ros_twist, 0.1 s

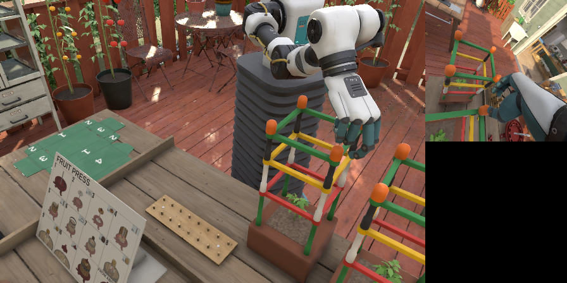R 670 -393 500, 0 0 -100, 99 -10 0, 32, tips 15 23 124, 23 71 125, 6 71 125, -10 40 66, -21 40 59. Base. Camera 991 -854 869, -72 36 -59, 45 89 0

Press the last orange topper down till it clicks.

twist: {linear: {x: -0.001, y: -0.002, z: -0.026}, angular: {x: 0.00, y: 0.00, z: 0.00}}
gripper: {position: 0.032}
thumb: {thumb_x: 0.000, thumb_y: 0.000, thumb_z: 0.000}
index: {index_x: 0.000, index_y: 0.000, index_z: 0.000}
middle: {middle_x: 0.000, middle_y: 0.000, middle_z: 0.000}
ring: {ring_x: 0.000, ring_y: 0.000, ring_z: 0.000}
little: {little_x: 0.000, little_y: 0.000, little_z: 0.000}
cmd_vel: {linear: {x: 0.000, y: 0.000}, angular: {z: 0.00}}
